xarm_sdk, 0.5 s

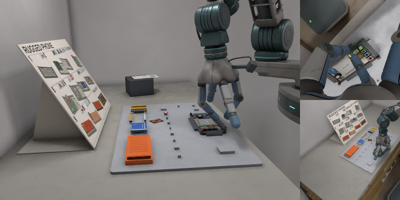R 395 165 47, -11 -1 -99, 99 12 -11, 12, tips 0 -15 157, 124 0 138, 0 15 157, -124 0 138. Camera 524 933 286, 9 -97 -24, -100 -8 -4
arm.set_servo_cartesian([394.5, 164.9, 47.4, -173.7, 0.0, 96.7])
arm.set_gripper_position(62)
arm.move_thumb(0.0, -15.4, 157.2)
arm.move_index(123.7, 0.0, 138.4)
arm.move_middle(0.0, 15.4, 157.5)
arm.move_ring(-124.1, 0.0, 138.1)

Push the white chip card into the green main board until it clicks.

arm.set_servo_cartesian([393.6, 170.1, 32.9, -173.6, 0.1, 96.7])
arm.set_gripper_position(65)
arm.move_thumb(0.0, -16.1, 158.0)
arm.move_index(123.8, 0.0, 137.9)
arm.move_middle(0.0, 15.7, 157.6)
arm.move_ring(-124.1, 0.0, 138.6)
